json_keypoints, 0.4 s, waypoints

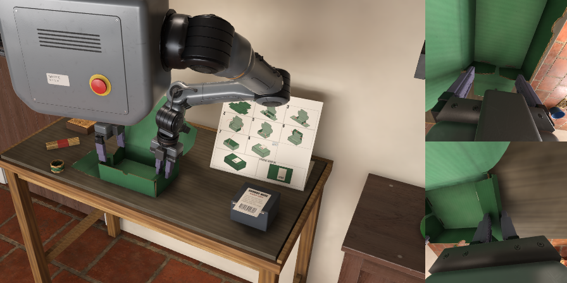R 287 -42 79, 3 14 -99, -21 -97 -15, 24. L 345 168 90, 1 -1 -100, -98 22 -1, 93. Base. Camera -844 -468 927, 83 19 -52, 24 -97 2
{"right": {"points": [283.3, -58.8, 197.9, 291.7, -20.4, 82.4, 282.6, -63.2, 75.9]}, "left": {"points": [343.9, 168.2, 210.4, 290.4, 180.0, 89.7, 400.5, 155.2, 91.2]}, "base": [0.0, 0.0, 0.000]}

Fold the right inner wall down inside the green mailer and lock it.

{"right": {"points": [282.5, -59.2, 196.6, 289.5, -26.3, 80.0, 282.0, -61.7, 75.2]}, "left": {"points": [341.8, 169.7, 196.6, 290.0, 181.1, 76.4, 394.1, 157.5, 76.7]}, "base": [-0.1, 0.1, 0.000]}
